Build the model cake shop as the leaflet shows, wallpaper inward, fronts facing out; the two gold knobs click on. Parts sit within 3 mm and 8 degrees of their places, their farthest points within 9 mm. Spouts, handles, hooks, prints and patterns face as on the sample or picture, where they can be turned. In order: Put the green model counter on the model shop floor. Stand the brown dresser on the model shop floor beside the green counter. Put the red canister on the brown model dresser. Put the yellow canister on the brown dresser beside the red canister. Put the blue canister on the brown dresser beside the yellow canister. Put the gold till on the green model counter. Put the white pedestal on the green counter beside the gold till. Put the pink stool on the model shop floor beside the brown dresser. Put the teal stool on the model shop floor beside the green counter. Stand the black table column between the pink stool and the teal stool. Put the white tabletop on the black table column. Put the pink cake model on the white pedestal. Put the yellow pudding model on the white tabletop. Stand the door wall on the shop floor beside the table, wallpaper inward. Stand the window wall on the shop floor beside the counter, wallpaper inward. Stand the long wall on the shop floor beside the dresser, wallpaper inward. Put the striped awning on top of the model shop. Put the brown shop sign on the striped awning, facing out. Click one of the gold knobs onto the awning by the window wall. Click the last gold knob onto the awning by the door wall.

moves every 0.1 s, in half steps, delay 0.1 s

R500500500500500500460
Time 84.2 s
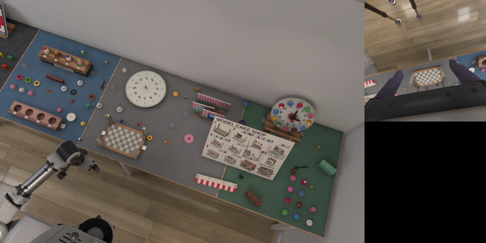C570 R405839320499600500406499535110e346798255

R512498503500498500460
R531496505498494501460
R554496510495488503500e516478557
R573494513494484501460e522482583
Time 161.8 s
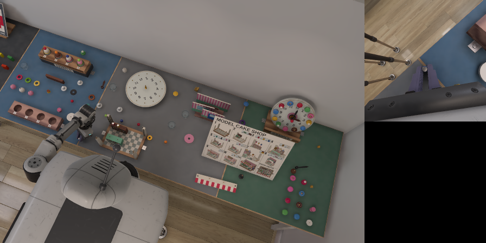C570 R374908372465589470435500576013e361823314

R507416501500502500500e507448490
R524408504497510499500e509442496
R544410508497518499500e511446506
R570428513500526500500e512458521
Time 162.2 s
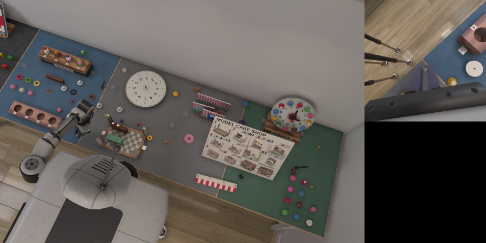C570 R376892372464589471438500578013e362813312

R592454517500534500500e512472541
R602478519500538500500e513488556
R604490520500538500500e516494568
R604500520500538500500e520500577
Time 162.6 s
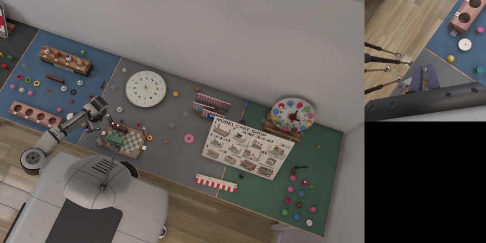C570 R394881375458588480457500590013e365807319

R604504520499540498500e528502584
R605510522499540498500
R604514520500538500500
R594520518500534500500
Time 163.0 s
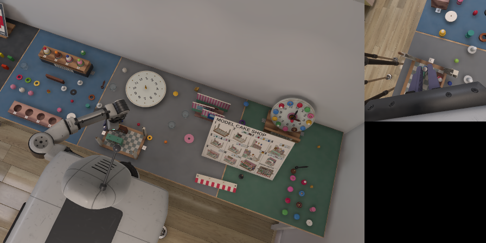C570 R415881380454588493484500599013e370807336

R580524515499530498500e546494574
R557528513499522498500e544480557
R535526508502514499500e530486537
R515518504e512500516
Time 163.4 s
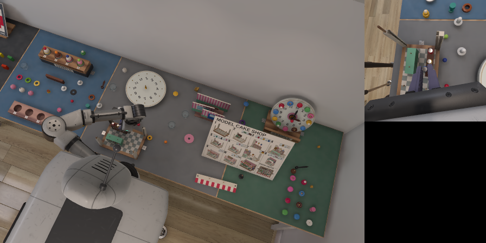C570 R432886383453588502506501600013e379807353

hold
hold
hold
R500500500
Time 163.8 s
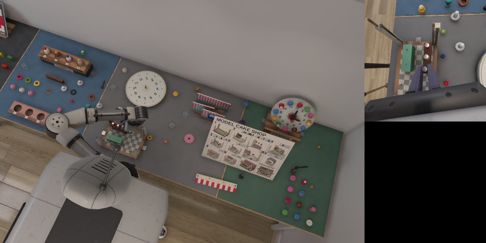C570 R434888383453588504509500600013e381807355

R500504500
R500508500
R500508500
R500508500
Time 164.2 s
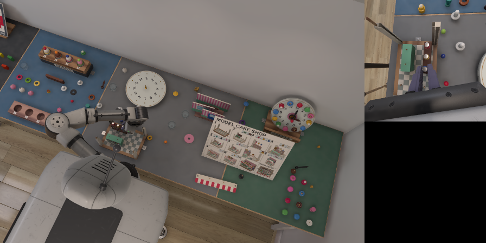C570 R434889383453588504509500600013e381807355

R500510500
R500510500
R500510500
R500510500
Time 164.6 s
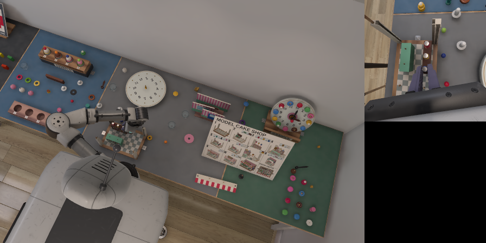C570 R434891383454588504508500600013e381808356

R500510500
R500510500
R500500500
hold
